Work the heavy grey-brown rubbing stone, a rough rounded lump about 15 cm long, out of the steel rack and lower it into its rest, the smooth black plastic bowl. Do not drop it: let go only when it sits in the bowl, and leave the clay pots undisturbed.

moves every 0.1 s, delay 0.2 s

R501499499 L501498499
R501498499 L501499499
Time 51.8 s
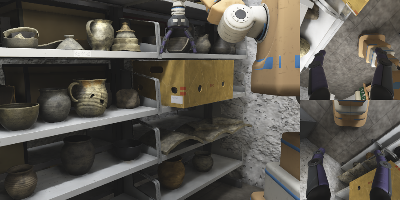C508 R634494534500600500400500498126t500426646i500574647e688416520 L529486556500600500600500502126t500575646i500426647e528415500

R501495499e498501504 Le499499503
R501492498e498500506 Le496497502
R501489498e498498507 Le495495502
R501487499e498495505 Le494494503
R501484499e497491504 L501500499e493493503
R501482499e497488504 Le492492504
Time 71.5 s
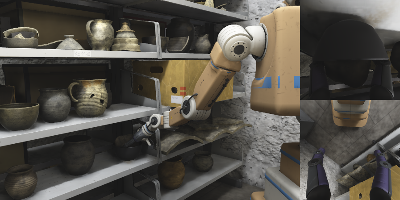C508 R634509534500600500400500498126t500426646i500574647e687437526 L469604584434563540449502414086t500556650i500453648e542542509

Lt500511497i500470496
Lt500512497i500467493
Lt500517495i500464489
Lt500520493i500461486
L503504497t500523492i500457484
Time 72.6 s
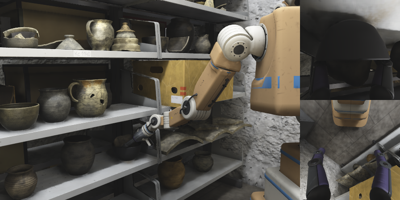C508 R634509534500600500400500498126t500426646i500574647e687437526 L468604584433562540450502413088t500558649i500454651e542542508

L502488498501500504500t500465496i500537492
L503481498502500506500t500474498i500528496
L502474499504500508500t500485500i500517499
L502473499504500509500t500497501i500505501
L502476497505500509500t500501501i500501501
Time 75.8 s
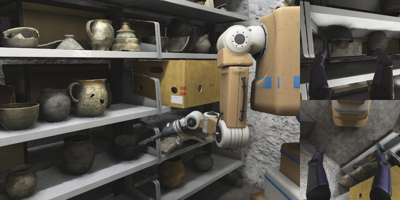C508 R634509534500600500400500498126t500426646i500574647e687437526 L498585551423546544450500414126t500575646i500426647e564557466

hold
hold
hold
hold
hold
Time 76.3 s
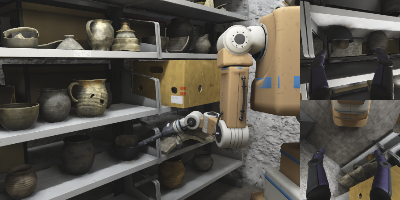C508 R634509534500600500400500498126t500426646i500574647e687437526 L498585551423546544450500414126t500575646i500426647e564557466

done
